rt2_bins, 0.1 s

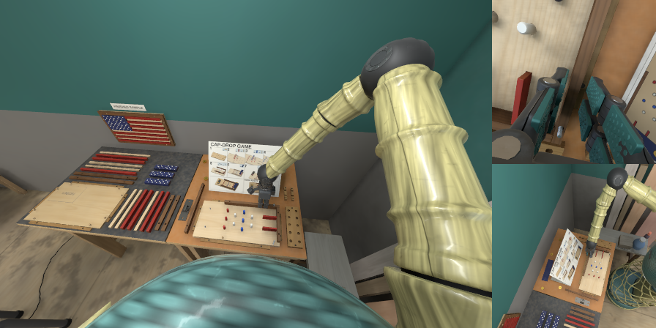R 596 -3 918, 0 0 -100, 100 6 0, 25. Base. Camera 131 13 1684, 69 11 -72, 16 -99 0

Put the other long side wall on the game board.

0 129 144 128 128 128 145 197 128 128 128
